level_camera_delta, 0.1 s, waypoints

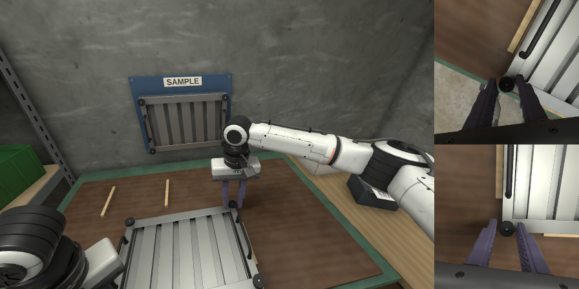R 50 446 374, 0 100 0, -100 0 -9, 34. L -211 446 108, 0 100 1, 68 -1 73, 34. Base. Camera 507, 0 52 86, 100 0 0

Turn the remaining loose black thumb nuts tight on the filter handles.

R500499500500468500466 L499500500500467500466 B500500500
